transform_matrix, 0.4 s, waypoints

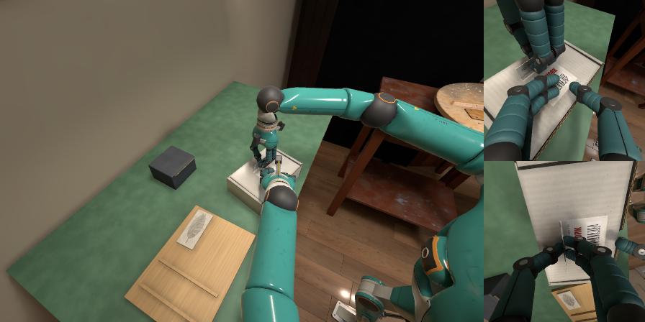R 653 -53 99, 0 2 -100, -98 18 0, 0, tips 0 -7 144, 12 5 146, -12 6 146. L 581 -30 101, 37 -73 -58, -87 -49 6, 14, tips 0 16 145, 12 -15 147, -12 -15 147. Base. Camera 421 409 641, 38 -57 -73, -81 -58 2
right matrix: -0.183 -0.983 0.002 0.653 -0.983 0.183 0.019 -0.053 -0.019 0.001 -1.000 0.099; gripper: 0.000; thumb: 0.000 -0.007 0.144; index: 0.012 0.005 0.146; middle: -0.012 0.006 0.146
left matrix: 0.326 -0.872 0.366 0.581 -0.479 -0.486 -0.731 -0.030 0.815 0.062 -0.576 0.101; gripper: 0.014; thumb: 0.000 0.016 0.145; index: 0.012 -0.015 0.147; middle: -0.012 -0.015 0.147
base: 0.000 0.000 0.000

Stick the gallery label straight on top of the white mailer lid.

right matrix: -0.184 -0.983 0.005 0.653 -0.983 0.184 0.019 -0.053 -0.019 -0.001 -1.000 0.099; thumb: 0.000 0.003 0.140; index: 0.012 -0.005 0.142; middle: -0.012 -0.002 0.143
left matrix: 0.333 -0.865 0.375 0.581 -0.474 -0.497 -0.727 -0.039 0.816 0.064 -0.575 0.086; index: 0.012 -0.014 0.146
